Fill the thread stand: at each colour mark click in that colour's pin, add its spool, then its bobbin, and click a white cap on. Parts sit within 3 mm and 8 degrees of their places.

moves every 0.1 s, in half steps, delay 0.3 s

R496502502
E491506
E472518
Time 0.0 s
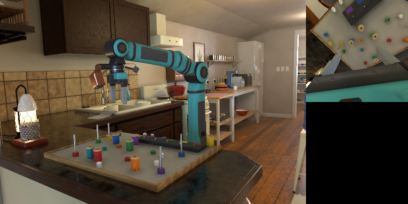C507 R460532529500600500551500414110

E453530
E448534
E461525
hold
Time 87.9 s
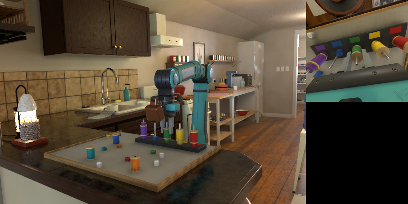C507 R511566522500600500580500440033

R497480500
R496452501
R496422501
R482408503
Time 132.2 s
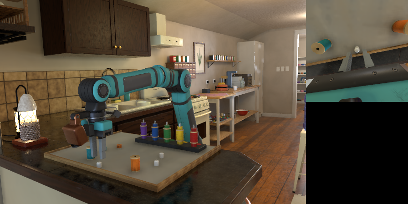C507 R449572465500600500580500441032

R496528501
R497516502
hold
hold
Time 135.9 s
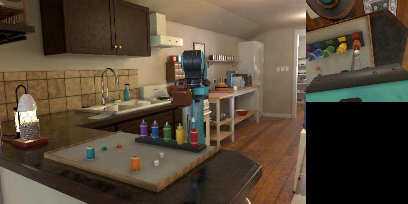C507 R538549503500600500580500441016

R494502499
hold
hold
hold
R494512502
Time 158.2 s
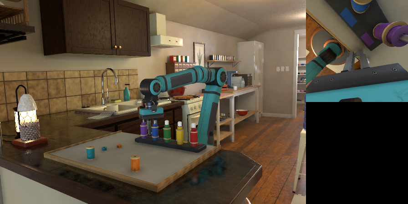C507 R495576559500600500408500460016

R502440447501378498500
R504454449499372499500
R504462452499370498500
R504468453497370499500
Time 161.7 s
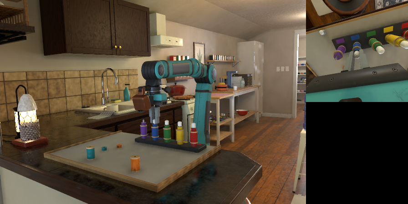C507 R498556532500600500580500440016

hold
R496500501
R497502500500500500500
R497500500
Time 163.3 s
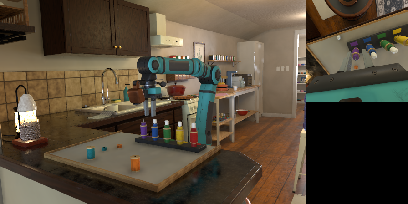C507 R493552548500600499575499434033

R474570565
R480550545501504501500
R488528524
hold
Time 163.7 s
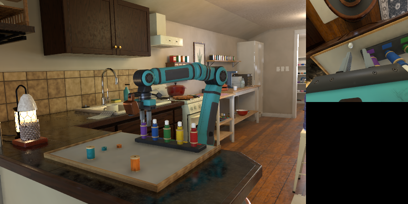C507 R487567563500600499570499428033

hold
hold
R497522500
R497540500
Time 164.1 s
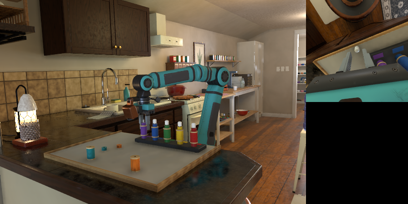C507 R485571567500600500569500428033

R497548500
R496540502
R496526502
hold
R497508500
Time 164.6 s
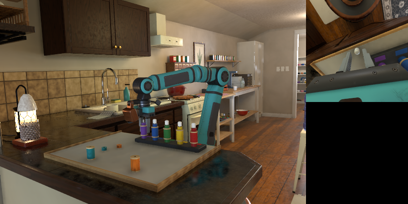C507 R485576567500600500569500428033

hold
R497504500501500499467
hold
hold
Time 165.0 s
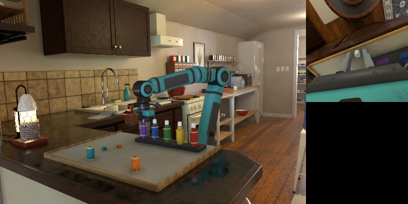C507 R485579567500600500569500428033

hold
hold
hold
R497494500
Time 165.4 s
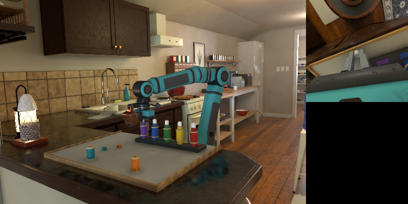C507 R485579567500600500569500428016

R497482500
R497458494
R497430486
R496410469500496500500
R496400449500492500500
R496404429500486500500
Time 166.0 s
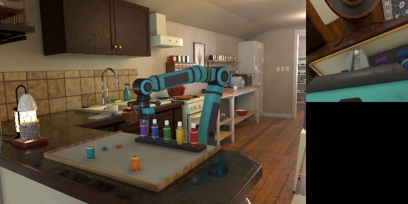C507 R485575567500600500569500428016

R497412415499480499500
R496426409499478499500
R497440414499480499500
R496460427499486498500
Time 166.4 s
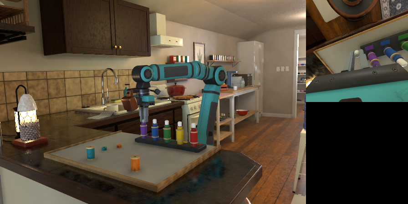C507 R485558558499600501573501431016

R497484448
R498500471499496498500
hold
R498506497
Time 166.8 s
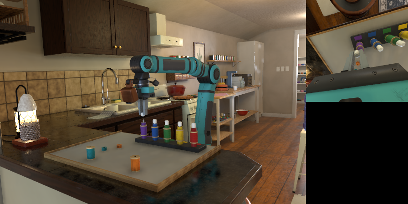C507 R485548544500600500580500439016

hold
hold
hold
hold
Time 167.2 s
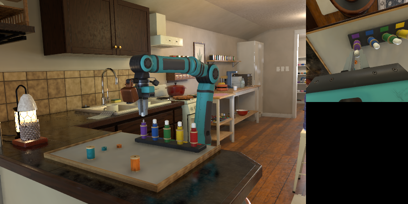C507 R485548542500600500580500440016

R496514501
R496524501
R496532501
R496534501
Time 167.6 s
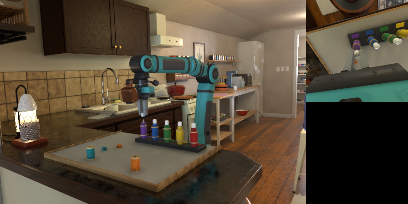C507 R485548542500600500580500440016

R496534501
R497534500
R497536500
R497532500
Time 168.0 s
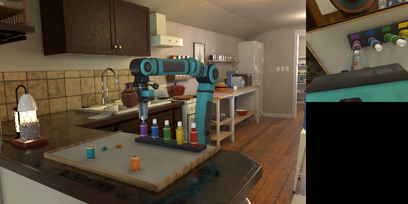C507 R485553542500600500580500440016

R494534499
hold
hold
hold
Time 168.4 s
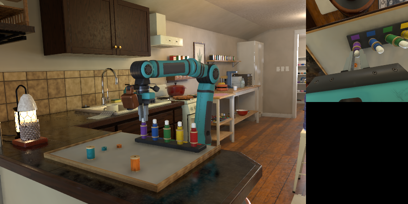C507 R485556542500600499580500440016

hold
hold
R496510501
R496502501503500500500
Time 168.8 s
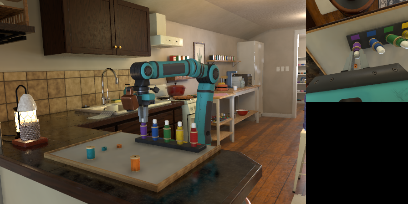C507 R485557542500600499580499440016

R496500501
hold
hold
hold
R496500501500500500514
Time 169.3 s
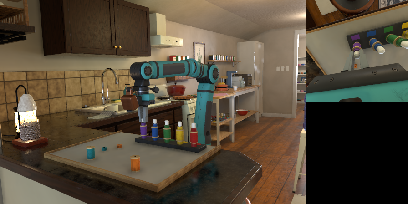C507 R485557542500600500580500440016

hold
hold
R497502500
R497496500
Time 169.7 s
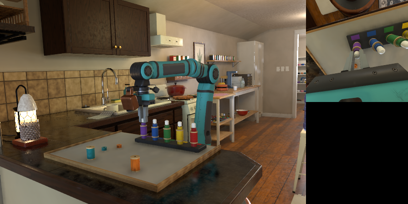C507 R485557542500600500580500440016

R497482500
R502460496
R510434490
R528420477500500500513
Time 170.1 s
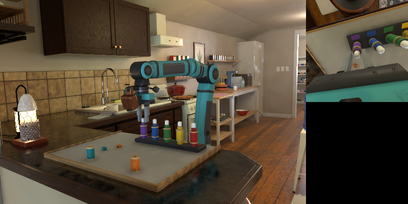C507 R485556542500600500580500440030

R547414463
R560420453500500500522
R563428451
R553444458
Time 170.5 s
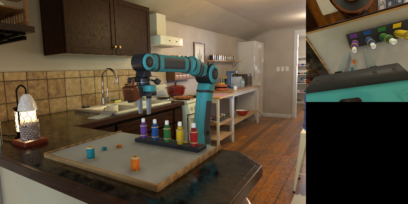C507 R488545540500600500580500440043

R539460469
R524478482
hold
R500498497
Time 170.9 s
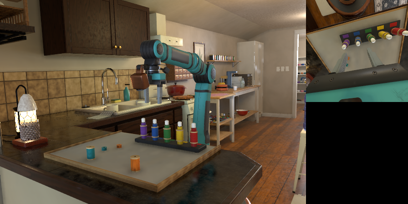C507 R498533532499600500580501440059

R497502500
hold
hold
hold
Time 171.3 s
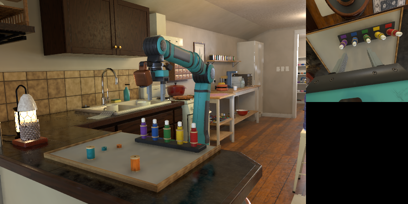C507 R501531530499600500580501440059

hold
hold
hold
hold
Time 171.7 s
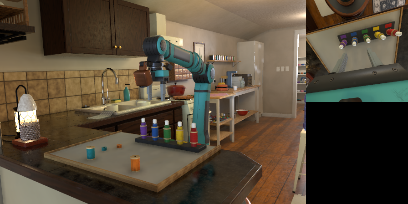C507 R501531530500600500580500440059

hold
hold
hold
hold
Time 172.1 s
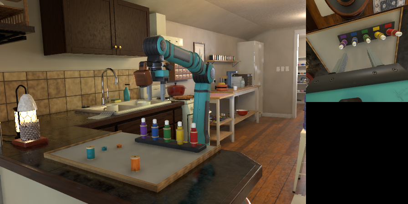C507 R501531530500600500580500440059

done
